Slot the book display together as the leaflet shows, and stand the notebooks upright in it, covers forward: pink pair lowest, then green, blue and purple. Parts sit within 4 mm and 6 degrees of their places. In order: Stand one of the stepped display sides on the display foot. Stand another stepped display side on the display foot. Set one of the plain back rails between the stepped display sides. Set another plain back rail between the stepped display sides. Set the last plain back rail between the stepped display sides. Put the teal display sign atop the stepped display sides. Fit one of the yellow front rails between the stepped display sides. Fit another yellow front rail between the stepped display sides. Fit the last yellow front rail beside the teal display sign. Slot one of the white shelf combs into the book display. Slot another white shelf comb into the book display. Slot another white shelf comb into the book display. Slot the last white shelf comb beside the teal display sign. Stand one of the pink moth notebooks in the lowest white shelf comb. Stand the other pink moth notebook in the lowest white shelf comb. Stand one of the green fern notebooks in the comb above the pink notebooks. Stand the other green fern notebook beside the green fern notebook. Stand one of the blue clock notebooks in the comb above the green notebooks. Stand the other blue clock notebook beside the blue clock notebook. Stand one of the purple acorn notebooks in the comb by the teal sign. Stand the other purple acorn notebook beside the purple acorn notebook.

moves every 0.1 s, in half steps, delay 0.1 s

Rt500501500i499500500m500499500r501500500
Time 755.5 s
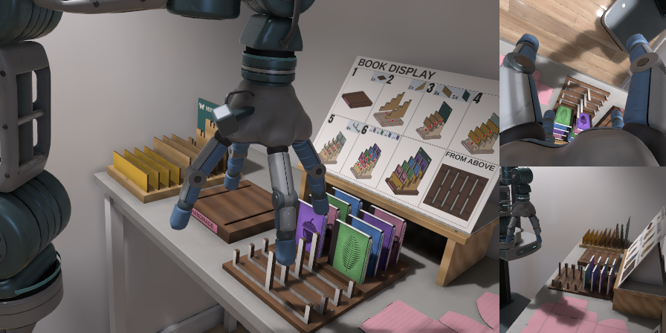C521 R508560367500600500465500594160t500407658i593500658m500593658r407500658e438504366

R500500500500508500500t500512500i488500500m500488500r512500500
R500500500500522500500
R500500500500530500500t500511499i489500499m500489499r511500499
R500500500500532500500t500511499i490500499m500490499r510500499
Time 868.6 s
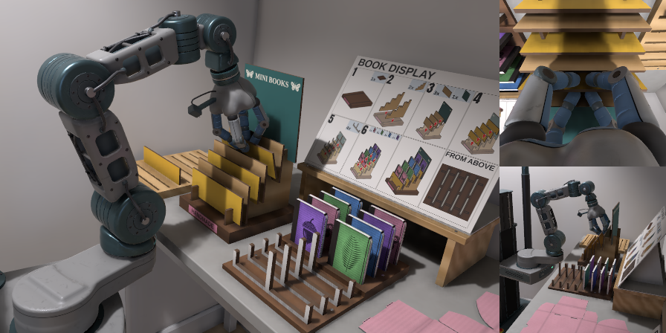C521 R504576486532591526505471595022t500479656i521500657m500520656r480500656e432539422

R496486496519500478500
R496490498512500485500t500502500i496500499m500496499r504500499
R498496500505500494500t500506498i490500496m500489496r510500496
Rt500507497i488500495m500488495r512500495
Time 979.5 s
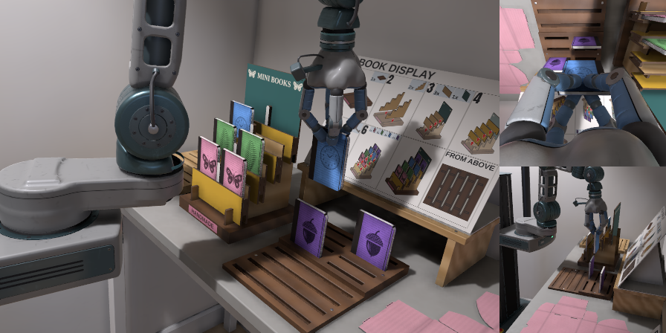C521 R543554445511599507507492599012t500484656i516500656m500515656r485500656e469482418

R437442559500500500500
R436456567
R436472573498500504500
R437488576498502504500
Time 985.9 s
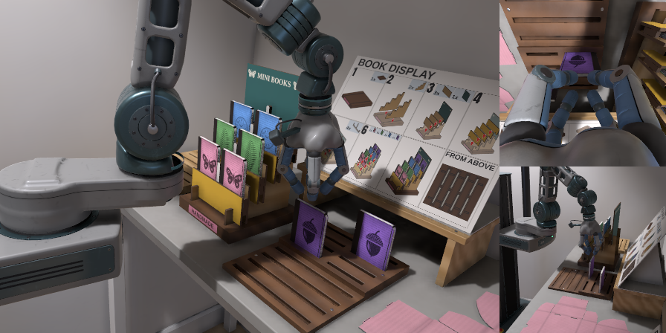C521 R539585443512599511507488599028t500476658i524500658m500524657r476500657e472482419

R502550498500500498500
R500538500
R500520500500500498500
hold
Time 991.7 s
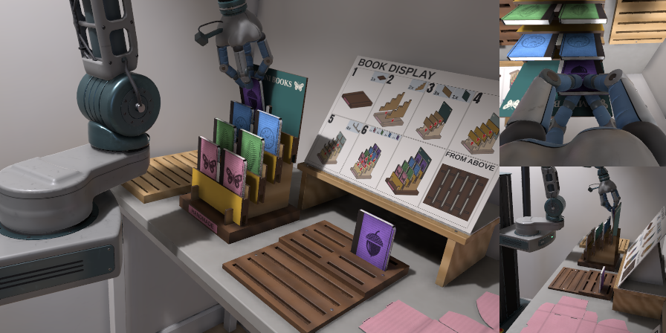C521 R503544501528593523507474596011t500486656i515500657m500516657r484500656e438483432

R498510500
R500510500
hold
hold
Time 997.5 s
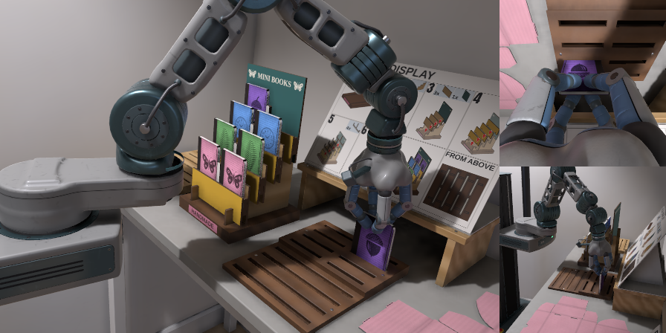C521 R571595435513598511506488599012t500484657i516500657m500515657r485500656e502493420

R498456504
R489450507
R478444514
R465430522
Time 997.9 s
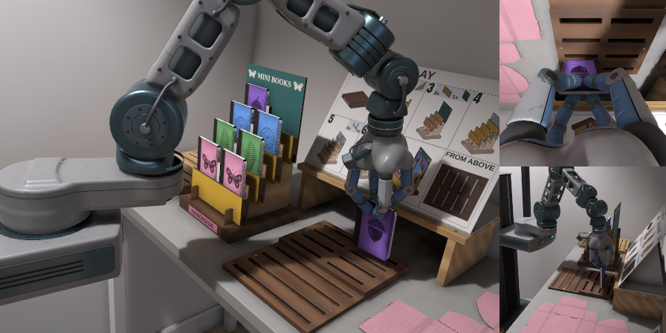C521 R570587436514598511506488599011t500484657i516500657m500515657r485500656e498490420

R454418531500500498500
R448414534
R446412534500500498500
R446412536502500498500e424484514
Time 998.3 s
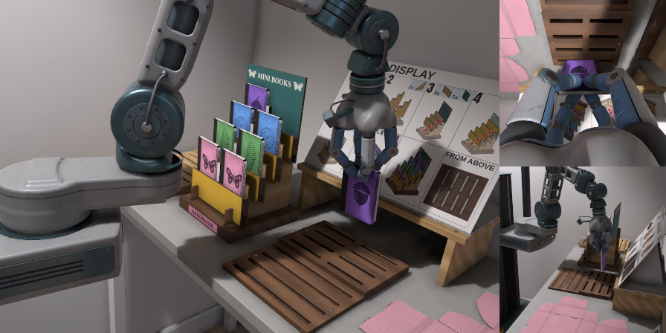C521 R560569442515598512506487599011t500484657i516500657m500515657r485500656e484485422

R443414538502502496500e424488514
R441416540503502492500
R439418540503500490500
R437420539503500490500
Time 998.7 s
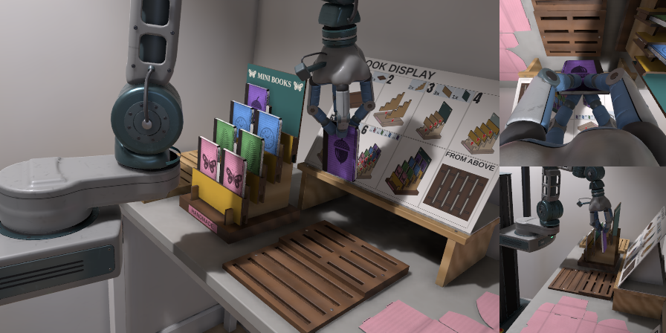C521 R548551450521597513506485599011t500484657i516500657m500515657r485500656e467482424

R435424543503500494500
R432432549505500494500
R431444557504500496500
R432462567506500497500
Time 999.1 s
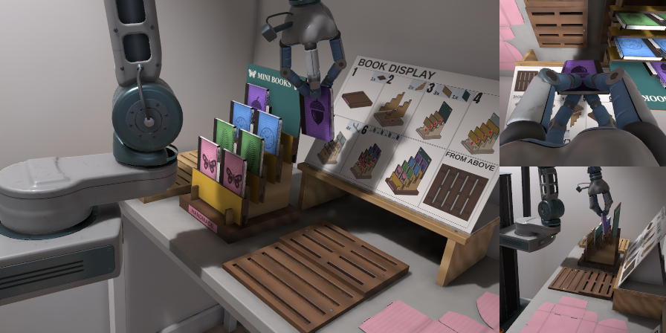C521 R532534461527595516506482598011t500484657i516500657m500515657r485500656e449483423

R438484572508500499500
R448502569508500501500m501484491r514500492
R459514560506500501500
R470522551506500501500
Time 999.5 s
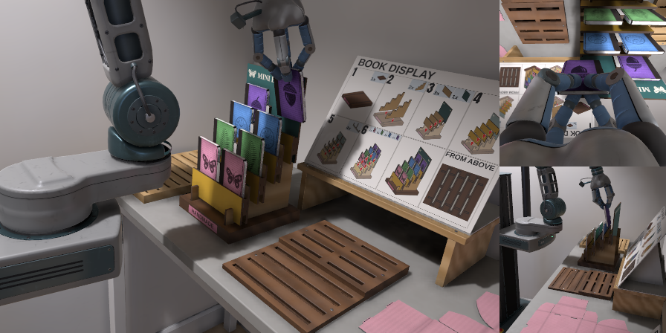C521 R521533474527594520506477597011t500484657i516500657m500515657r485500656e443483424

R480524536m501484492
R494524519m501484492
R501520508m501484492
R502510502m501484491
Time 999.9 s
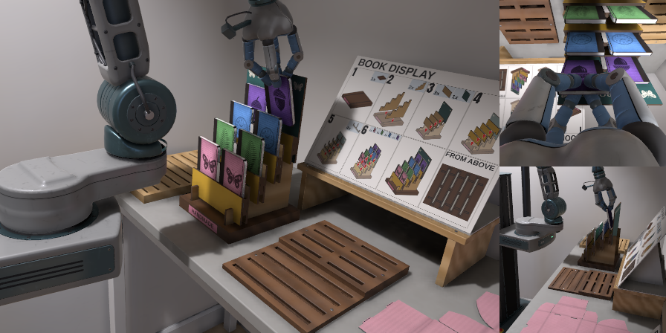C521 R518538481527594522506475597011t500484657i516500657m500515657r485500656e441484425

Rm502484491
Rm502484491
Rm502484492
R502502500m502484492
R502506502m502484491
R502510504m502484491
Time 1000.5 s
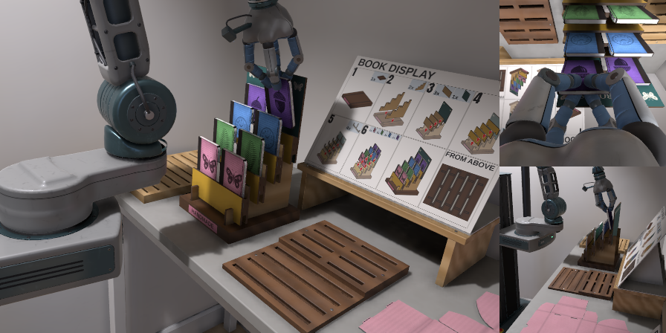C521 R518539481527594522506475597011t500484657i516500657m500515657r485500656e442483425

R499510506502502498500m502484491
R499510506m502484491
R500510502500500500500i483499490m502484491
R502510500i483499490m502484491
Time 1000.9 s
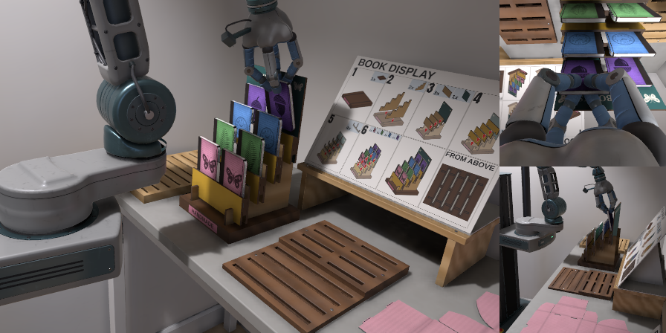C521 R518541482528593523507474596011t500484657i516500657m500515657r485500656e441483425

R502512500i483499491m502484492r514499493
R500512500i483499491m502484492r514499493
R498512500i483499491m502484492r514499493
R500510500i483499490m502484491r514499492
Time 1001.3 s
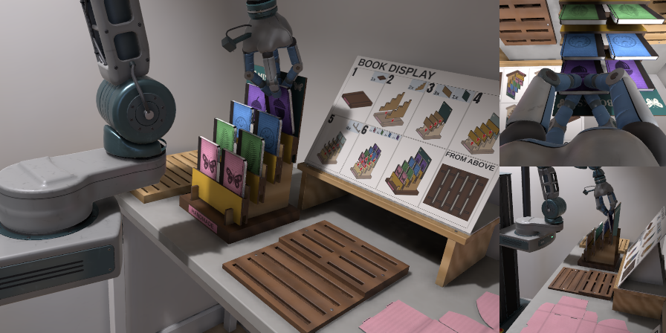C521 R519544482528593523506475597011t500484657i516500657m500515657r485500656e442483426

R500508500i483499490m502484491r514499492
R500506500i483499490m502484491r514499492
Ri483499490m502484491r514499492
Ri483499491m502484492r514499493
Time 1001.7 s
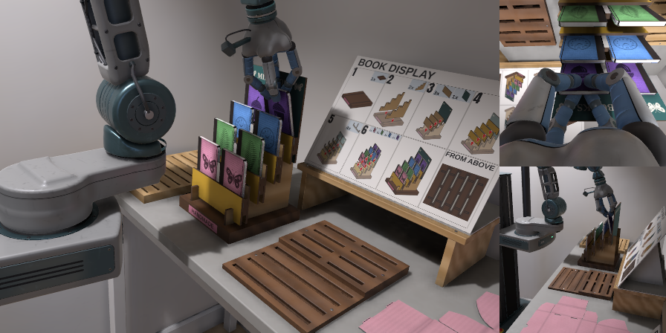C521 R519546482528593523506475597011t500484657i516500656m500514657r485500656e442483426

Ri483499491m503484492r514499493
Rt500507496i488499494m502489494r510499495
Rt500502499i496500498m501497498r503500498
Rt500499500i501500500m500501500r499500500
Rt500497500i503500500m500503500r497500500
Rt500495500i505500500m500504500r495500500
hold
Rr498500500
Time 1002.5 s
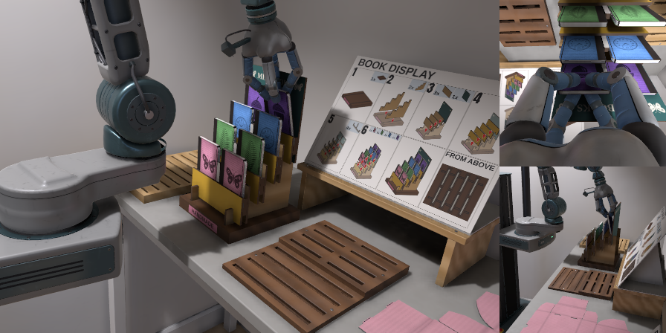C521 R519546482528593523506475597018t500481657i520500657m500518657r481500657e442483426

Ri501500500m500503500r499500500
R498496500t500499500m500503500r499500500
R491480493i501500500m500503500r498500500
R479460488r498500500
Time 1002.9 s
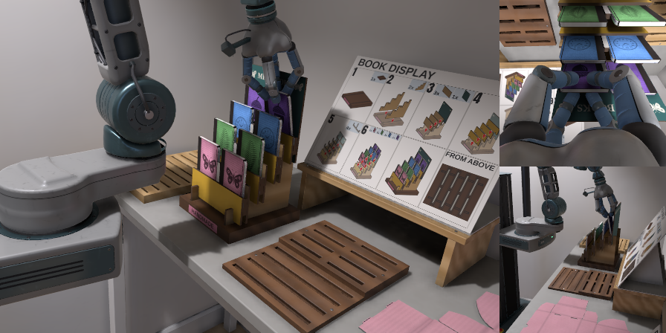C521 R518545482528593523506475597024t500478657i522500657m500521657r479500657e442483426

R459442485r499500500
R441432485498500502500t500499501r499500501
R427432486498500504500
R423438487495500506500
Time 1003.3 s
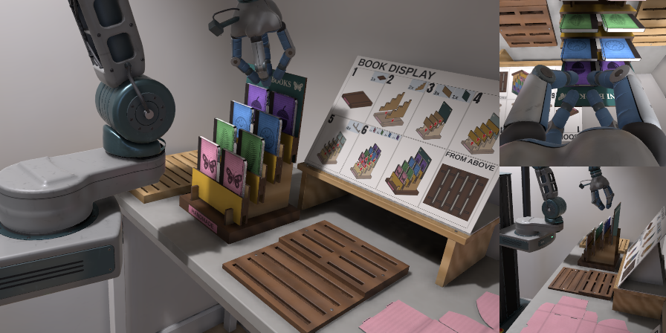C521 R511534479528593523506475597027t500477657i523500657m500523657r477500657e436485422

R427448486495500506500
R435458487
R447466484498500504500
R459472485
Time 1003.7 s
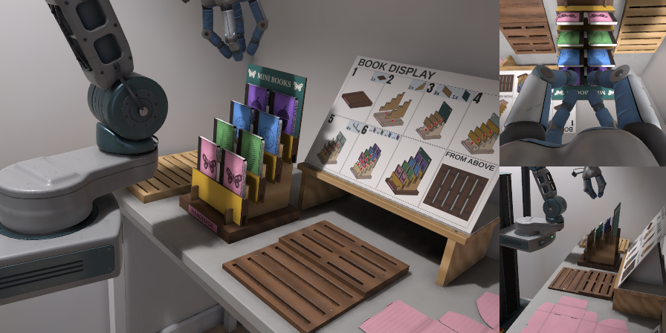C521 R494522476525595521507477597027t500476658i523500657m500523657r477500658e426489420

R479486492
hold
hold
hold
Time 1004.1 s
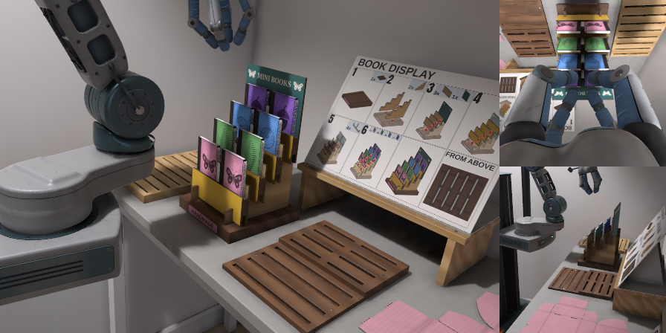C521 R490519474524595520507478597027t500476658i523500657m500523657r477500658e424489420

hold
hold
R500500500
hold
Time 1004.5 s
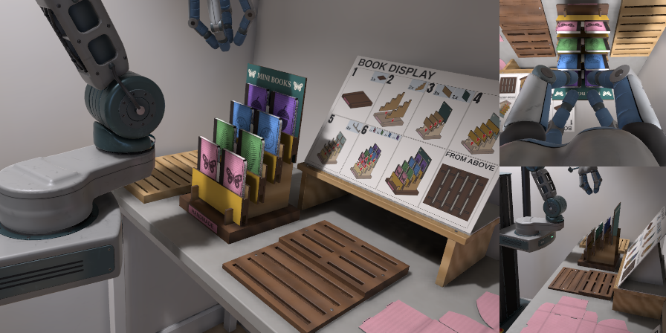C521 R490519474524595520507478597027t500476658i523500657m500523657r477500658e424489420

hold
hold
hold
hold
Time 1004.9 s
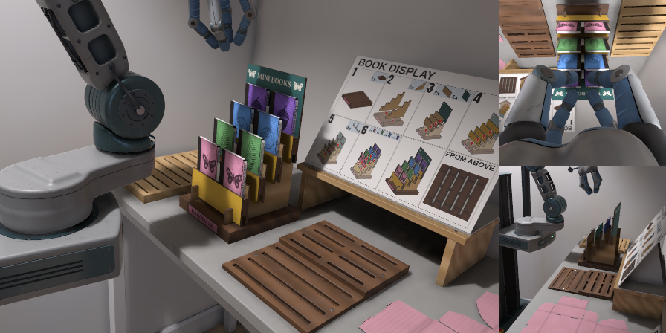C521 R490519474524595520507478597027t500476658i523500657m500523657r477500658e424489420

done
